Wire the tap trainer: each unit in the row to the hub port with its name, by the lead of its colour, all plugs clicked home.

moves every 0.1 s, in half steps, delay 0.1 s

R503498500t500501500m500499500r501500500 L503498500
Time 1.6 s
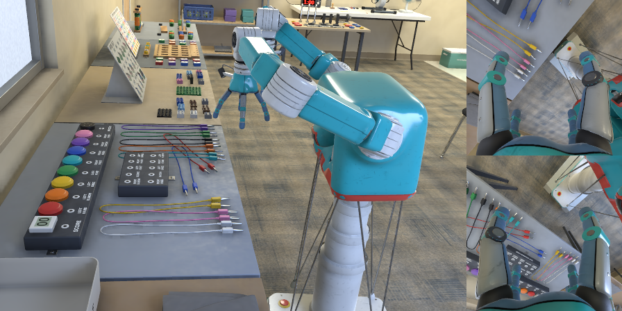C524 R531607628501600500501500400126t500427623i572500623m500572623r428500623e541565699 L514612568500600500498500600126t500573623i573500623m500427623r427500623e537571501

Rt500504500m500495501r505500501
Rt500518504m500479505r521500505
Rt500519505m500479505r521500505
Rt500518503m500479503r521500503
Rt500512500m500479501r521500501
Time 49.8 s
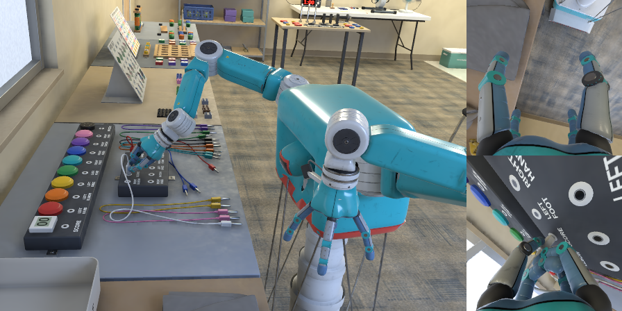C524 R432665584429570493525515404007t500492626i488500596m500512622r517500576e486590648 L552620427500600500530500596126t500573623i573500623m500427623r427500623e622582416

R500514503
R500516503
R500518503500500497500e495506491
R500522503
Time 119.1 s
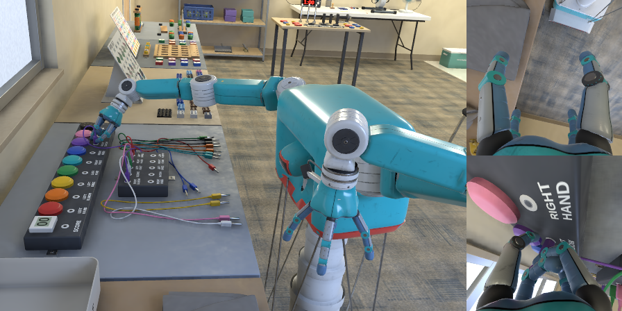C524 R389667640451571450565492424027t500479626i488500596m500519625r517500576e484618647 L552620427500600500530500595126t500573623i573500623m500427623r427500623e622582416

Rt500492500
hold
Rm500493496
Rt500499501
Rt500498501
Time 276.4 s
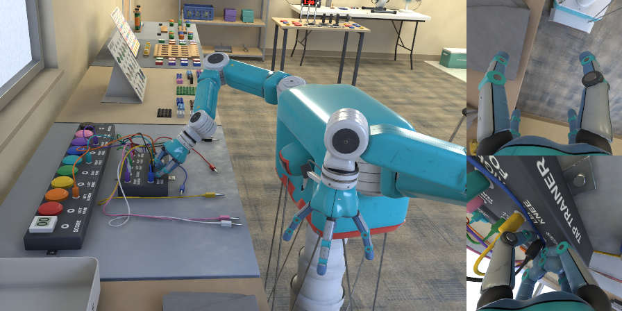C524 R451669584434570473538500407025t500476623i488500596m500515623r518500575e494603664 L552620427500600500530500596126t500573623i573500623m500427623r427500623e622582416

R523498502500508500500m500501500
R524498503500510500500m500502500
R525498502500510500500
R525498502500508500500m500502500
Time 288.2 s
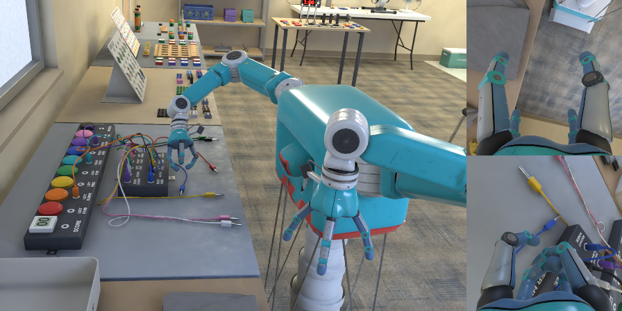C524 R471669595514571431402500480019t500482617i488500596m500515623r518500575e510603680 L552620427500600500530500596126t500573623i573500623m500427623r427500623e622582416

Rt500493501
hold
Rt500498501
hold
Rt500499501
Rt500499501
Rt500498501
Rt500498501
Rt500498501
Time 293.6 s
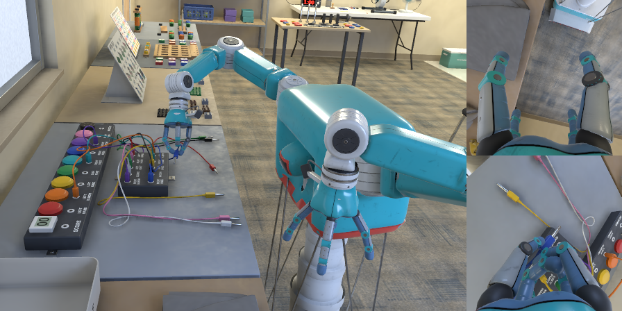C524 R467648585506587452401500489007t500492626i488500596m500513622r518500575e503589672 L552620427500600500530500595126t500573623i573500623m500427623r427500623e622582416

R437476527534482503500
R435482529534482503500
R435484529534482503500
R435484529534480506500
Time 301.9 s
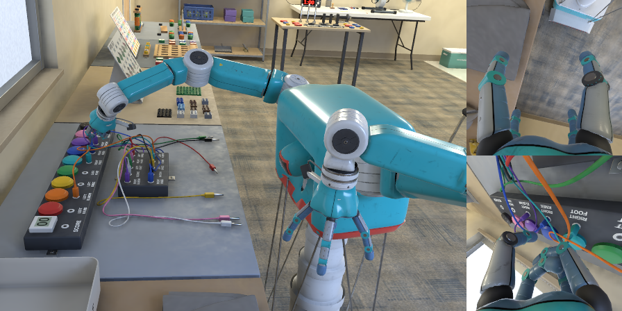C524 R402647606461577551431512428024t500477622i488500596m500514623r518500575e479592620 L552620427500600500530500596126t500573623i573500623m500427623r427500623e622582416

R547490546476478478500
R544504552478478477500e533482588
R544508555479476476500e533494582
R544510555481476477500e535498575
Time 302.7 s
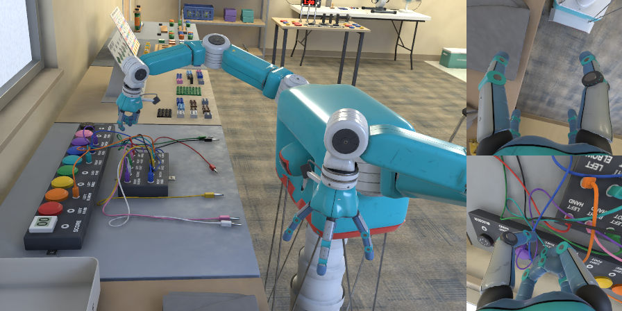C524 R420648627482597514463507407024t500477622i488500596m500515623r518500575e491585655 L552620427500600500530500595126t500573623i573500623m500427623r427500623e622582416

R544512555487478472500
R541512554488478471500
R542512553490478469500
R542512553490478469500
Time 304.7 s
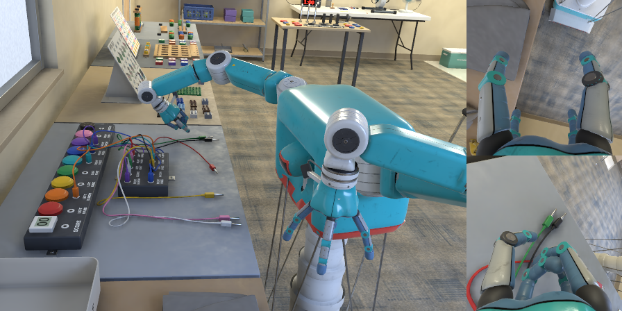C524 R466668681567571523533499406024t500477622i488500596m500515623r518500575e497602668 L552620427500600500530500595126t500573623i573500623m500427623r427500623e622582416

hold
hold
hold
R526506506
R551516514503500500500e534484531
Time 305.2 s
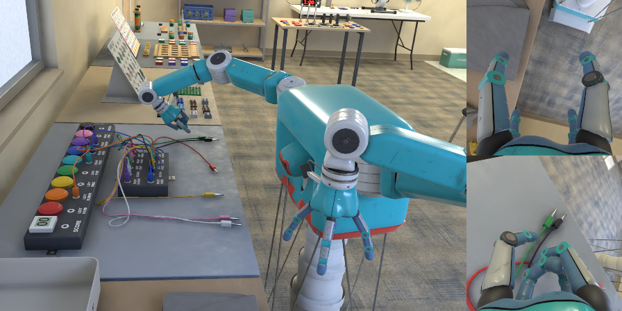C524 R466669681567571523533500406024t500477622i488500596m500515623r518500575e497602668 L552620427500600500530500595126t500573623i573500623m500427623r427500623e622582416

R565520521e541482536
R560520518500498500500
R537520510
R512518505
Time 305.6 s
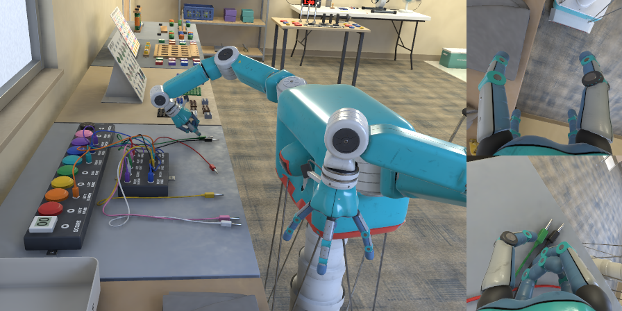C524 R478673685567571524534500406024t500477622i488500596m500515623r518500575e505599676 L552620427500600500530500596126t500573623i573500623m500427623r427500623e622582416

R498512507
R495506512
R496502517
R496500520
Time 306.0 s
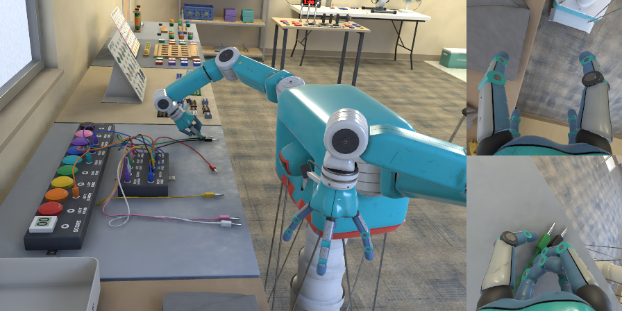C524 R479676687567571524534500406024t500477622i488500596m500515623r518500575e505600676 L552620427500600500530500595126t500573623i573500623m500427623r427500623e622582416

R496504514
R498508504
R500506500
hold
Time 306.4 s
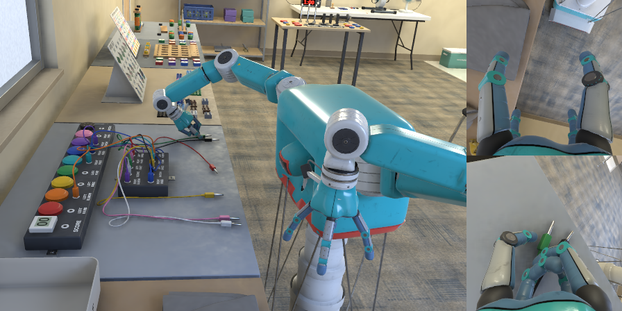C524 R478678689567571524534500406025t500477622i488500596m500515623r518500575e504602675 L552620427500600500530500596126t500573623i573500623m500427623r427500623e622582416

hold
hold
Rt500515501m500485493
Rm500484492
Rt500517499m500484492
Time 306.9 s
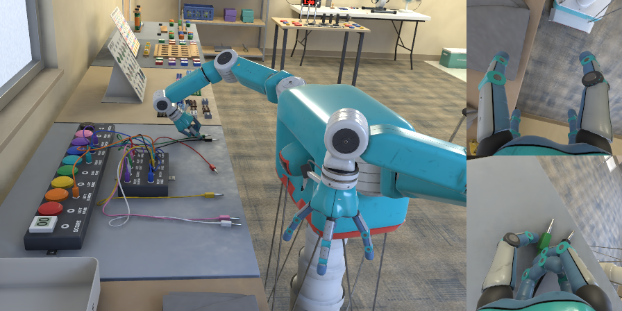C524 R478678689566571524534500406012t500483624i488500596m500509621r518500575e504602675 L552620427500600500530500596126t500573623i573500623m500427623r427500623e622582416

Rt500521493m500485491
Rt500528485m500484489
Rt500529483
Rt500529483
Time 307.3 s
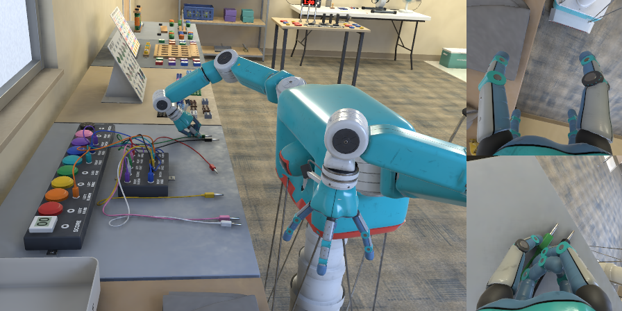C524 R478678689566571525534500406007t500489626i488500596m500509621r518500575e504602675 L552620427500600500530500596126t500573623i573500623m500427623r427500623e622582416

Rt500528483
Rt500524486
hold
hold
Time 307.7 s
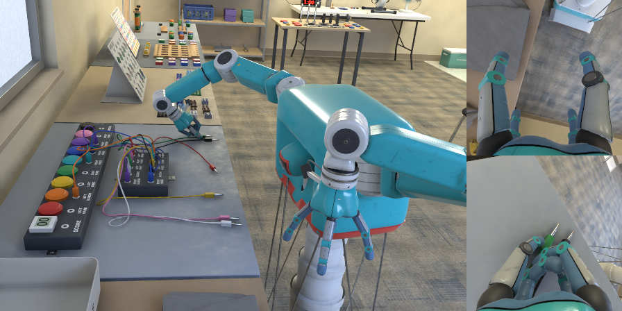C524 R478678689566571525534500406007t500492626i488500596m500512622r518500575e504602675 L552620427500600500530500595126t500573623i573500623m500427623r427500623e622582416

R500464497
R495432491500500503500
R478416471498502510500
R460422447495502515500
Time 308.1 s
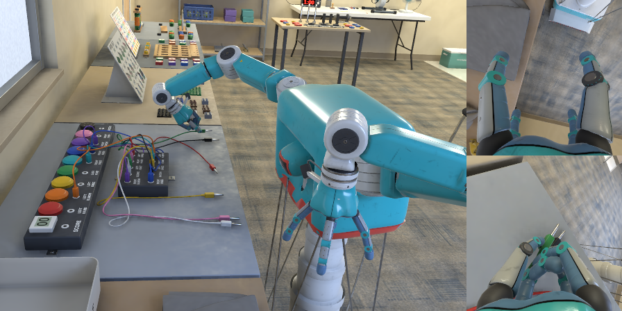C524 R477669688565572524534501406007t500492627i488500596m500512622r518500575e506599676 L552620427500600500530500596126t500573623i573500623m500427623r427500623e622582416

R446442430493502522500e495468488
R441460421491502529500
R437470417489502536500
R439472418487502537500
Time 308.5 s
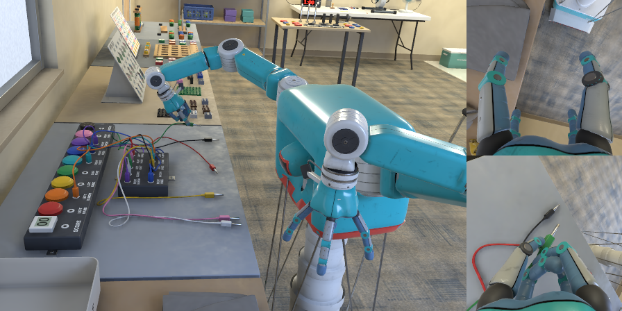C524 R465658672551584519533501406007t500492627i488500596m500513622r518500575e506592675 L552620427500600500530500596126t500573623i573500623m500427623r427500623e622582416

R439474418489502536500
R439474418490502537500
R439474416490502537500
R440472417488502539500e488484486
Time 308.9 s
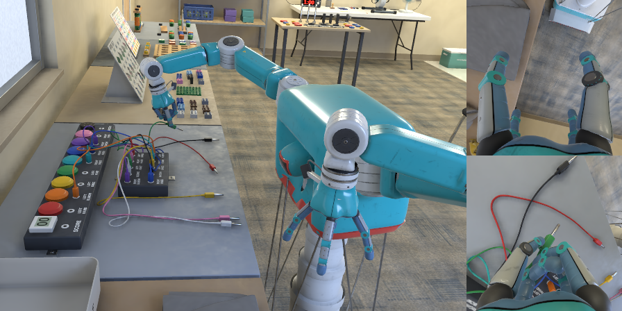C524 R451654654527596510531501405007t500492627i488500596m500513622r518500575e505589673 L552620427500600500530500596126t500573623i573500623m500427623r427500623e622582416

R439474418490502540500
R440474420491502539500
R440476420490502537500
R439474418491502539500
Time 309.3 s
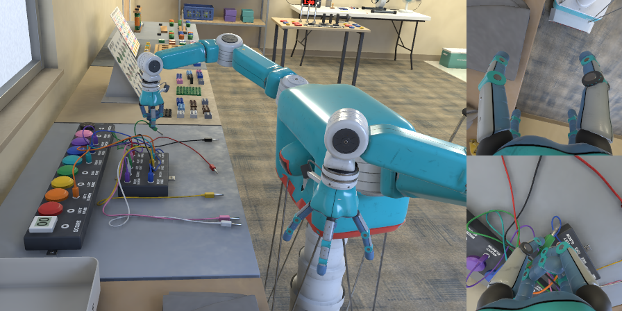C524 R438649636499600502529502404007t500492627i488500596m500513622r518500575e502587670 L552620427500600500530500595126t500573623i573500623m500427623r427500623e622582416

R440476417491502539500
R440476417491502539500e477492473
R440476420493504538500
R439476418493504538500
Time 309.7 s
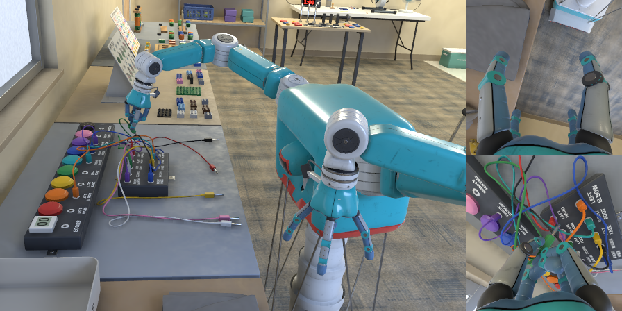C524 R424644617471596495527504404007t500492627i488500596m500513622r518500575e498586665 L552620427500600500530500596126t500573623i573500623m500427623r427500623e622582416

R440478417491502539500
R439478418492502541500
R439476418494504539500
R437480417494504536500
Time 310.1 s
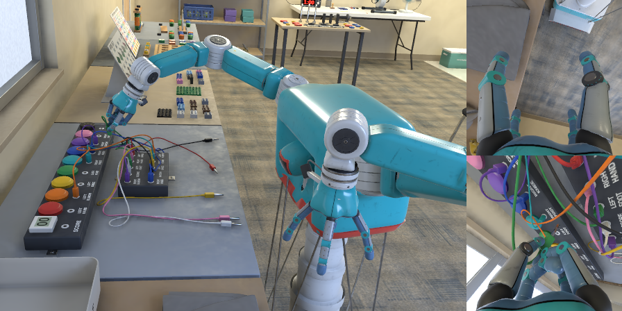C524 R411639599445583491524505403007t500492627i488500596m500513622r518500575e492586657 L552620427500600500530500596126t500573623i573500623m500427623r427500623e622582416

R441502421495502531500
R448530429495502522500e465530440
R467558458498500513500e471536454
R487572482500500506500e485538479
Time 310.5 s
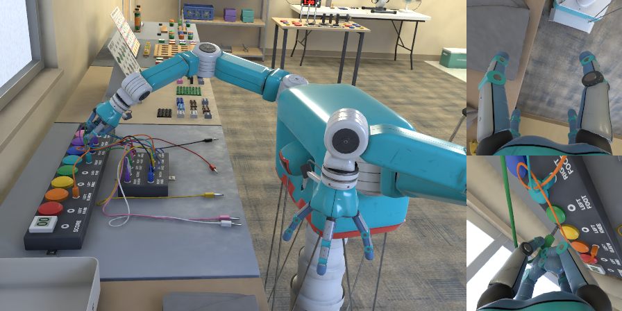C524 R399642583430571489521505402007t500492627i488500596m500513622r518500575e484591644 L552620427500600500530500595126t500573623i573500623m500427623r427500623e622582416

R504558502e496530501
R511528509e502510509
R511510509501500502500e502504509
R508506506
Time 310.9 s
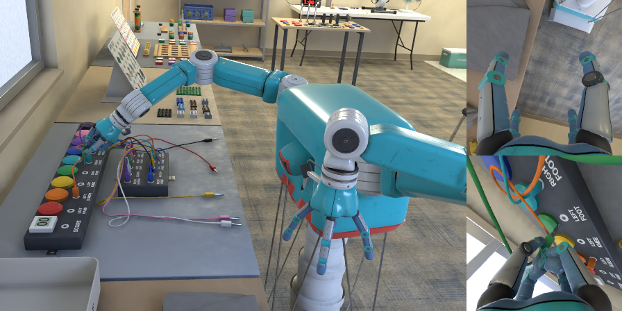C524 R399653583429570489521505402007t500492627i488500596m500513622r518500575e482596642 L552620427500600500530500596126t500573623i573500623m500427623r427500623e622582416

R503502503
hold
hold
hold
R507498502
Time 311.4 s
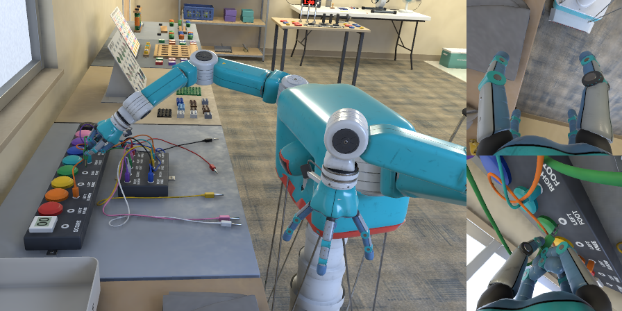C524 R400654583429570489521506402007t500492627i488500596m500513622r518500575e483597643 L552620427500600500530500595126t500573623i573500623m500427623r427500623e622582416

R513500502
R511506504
R505512503
R500510503
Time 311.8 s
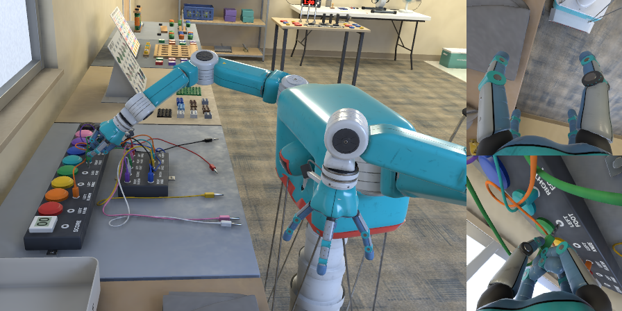C524 R401655584429570489521506402007t500492627i488500596m500513622r518500575e483597644 L552620427500600500530500596126t500573623i573500623m500427623r427500623e622582416

R497504500
hold
R500498500
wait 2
R499496496500500497500
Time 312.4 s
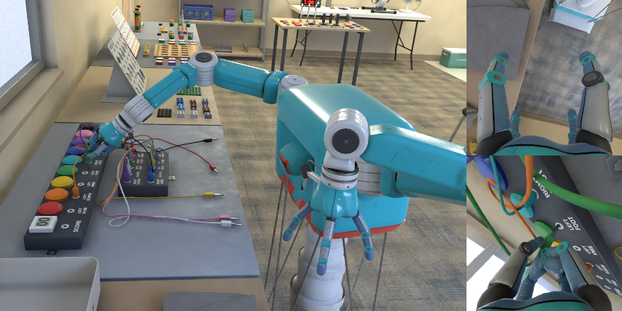C524 R401657584429570489521506402007t500492627i488500596m500513622r518500575e483598644 L552620427500600500530500596126t500573623i573500623m500427623r427500623e622582416

R495494491500500494500
R491498489
R491506492
R493510495
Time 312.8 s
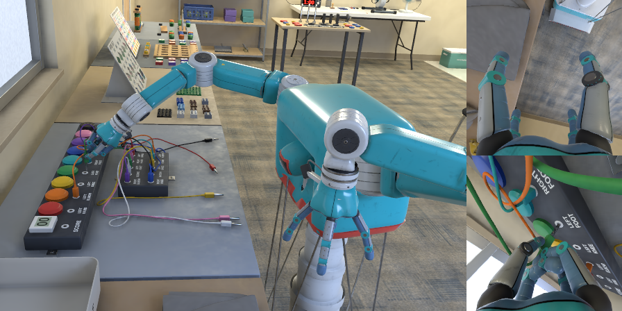C524 R399657583431572489521506402007t500492627i488500596m500513622r518500575e482598641 L552620427500600500530500596126t500573623i573500623m500427623r427500623e622582416

R496508498
R500508500
R503510500
R503508500
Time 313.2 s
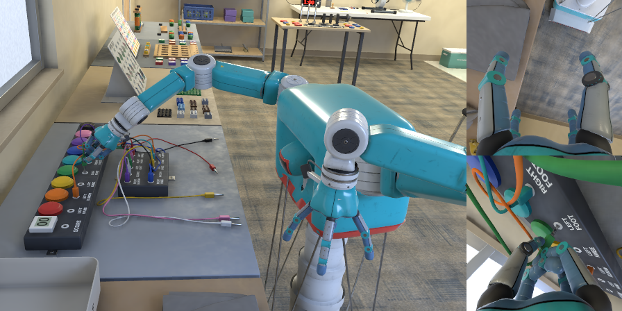C524 R398659582431572489521506402007t500492627i488500596m500513622r518500575e481600640 L552620427500600500530500596126t500573623i573500623m500427623r427500623e622582416

hold
R503500500
hold
R500500500
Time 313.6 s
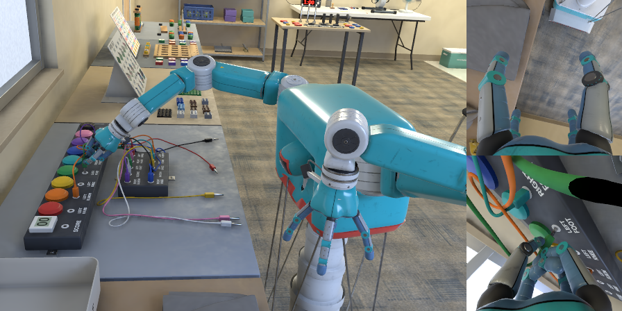C524 R399660582431571489521506402007t500492627i488500596m500513622r518500575e481600640 L552620427500600500530500596126t500573623i573500623m500427623r427500623e622582416

hold
hold
R502504506
R504508507
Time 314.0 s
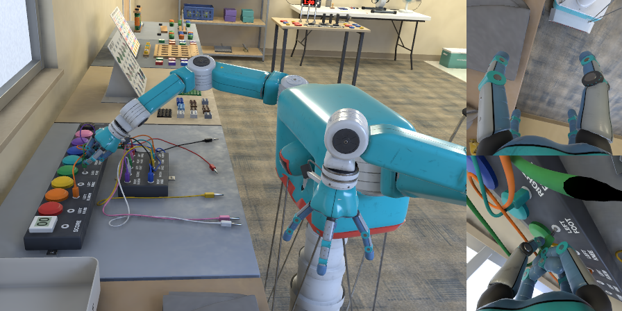C524 R398660582431571489521506402007t500492627i488500596m500513622r518500575e481601640 L552620427500600500530500596126t500573623i573500623m500427623r427500623e622582416

R500512503
R494516500
R494518500
R497514500
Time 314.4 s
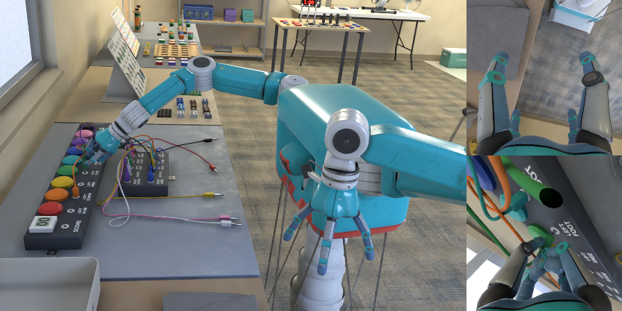C524 R398662582431571489521505402007t500492627i488500596m500513622r518500575e481602640 L552620427500600500530500595126t500573623i573500623m500427623r427500623e622582416

R504516505
R508520509
R508524509
R505526506
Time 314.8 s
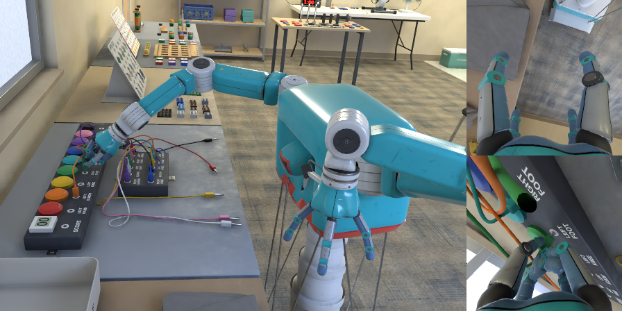C524 R399663582430571489521505402007t500492627i488500596m500513622r518500575e481602640 L552620427500600500530500595126t500573623i573500623m500427623r427500623e622582416

R500530503
R497534500
R498532501
R501524504
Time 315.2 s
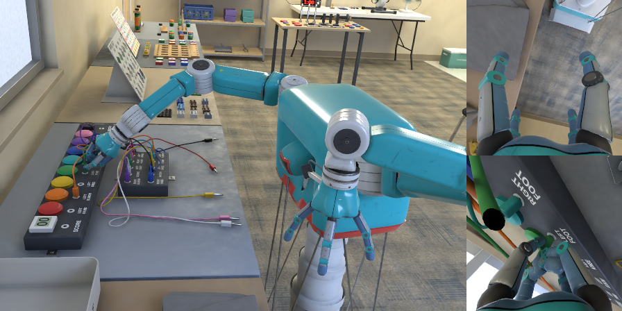C524 R398666582430571489521505402007t500492627i488500596m500513622r518500575e481604639 L552620427500600500530500595126t500573623i573500623m500427623r427500623e622582416

R501530504
R501532504
R501532504
R501530504
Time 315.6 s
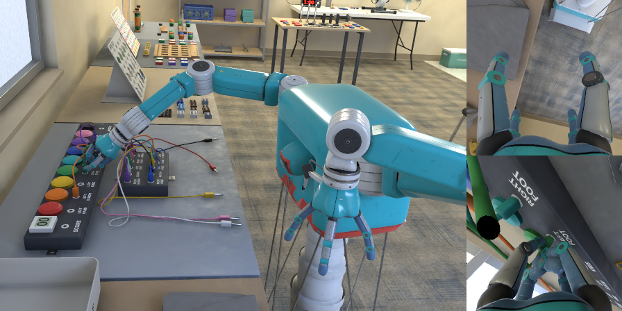C524 R398666582429570488521505402007t500492627i488500596m500512621r518500575e481605639 L553620427500600500530500596126t500573623i573500623m500427623r427500623e622582416

R503518503
R503506503
R503504503
hold
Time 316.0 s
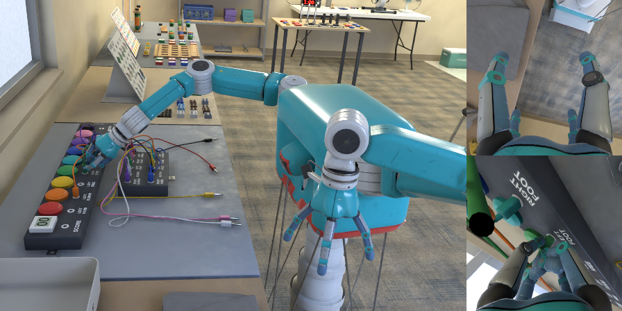C524 R398666582430571489521505402007t500492626i488500596m500513622r518500575e481604640 L552620427500600500530500596126t500573623i573500623m500427623r427500623e622582416

hold
Rt500482505m500506500
Rt500480503m500508499
R501506504t500484501m500510500
Rt500483500m500506502
